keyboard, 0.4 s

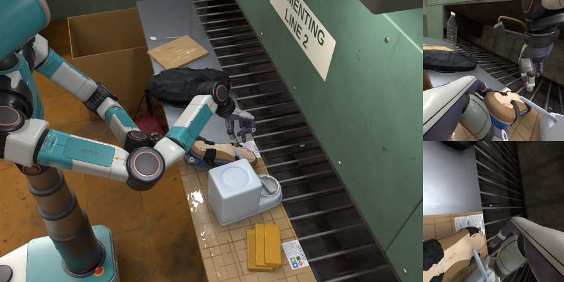R 103 996 892, 15 87 -47, 71 23 66, 5, tips 15 31 122, 16 65 123, 6 37 87, -9 31 79, -18 33 70. L -37 1026 874, 80 57 -19, -24 0 -97, 71, tips 15 -6 122, 21 -96 121, 4 -88 123, -12 -84 120, -28 -85 106. Camera 1107, 0 75 67, 100 -1 0

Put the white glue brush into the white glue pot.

R> a3 f12 w2 k3 e4 j5 L> x15
